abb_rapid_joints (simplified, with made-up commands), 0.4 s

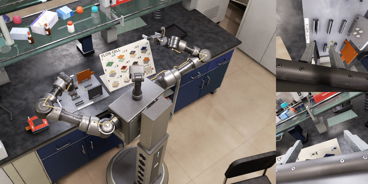R joints 61 113 -19 139 -62 -16 -28, 404 -541 367, 93 -22 -29, -28 -94 -18, 110. L joints 112 37 -92 115 -71 13 61, 514 152 163, 18 -34 -92, 90 -33 29, 38. Torso joints 648. Base. Camera -672 852 1710, 42 -50 -76, -74 -67 3
T_ROB_R: MoveAbsJ [60.7,113.1,-19.1,139.4,-61.5,-16.0,-28.1], v10, fine, tool0;
T_ROB_R: g_MoveTo 110.0;
T_ROB_L: MoveAbsJ [111.6,37.3,-92.0,114.7,-70.9,13.3,60.7], v10, fine, tool0;
T_ROB_L: g_MoveTo 38.2;
Set_torso [648.4];
Set_base [0.0,0.0,0.0];

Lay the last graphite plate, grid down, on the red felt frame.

T_ROB_R: MoveAbsJ [61.2,113.0,-19.6,139.4,-61.5,-16.0,-28.3], v10, fine, tool0;
T_ROB_L: MoveAbsJ [121.2,14.0,-101.3,102.9,-70.5,25.0,75.1], v300, fine, tool0;
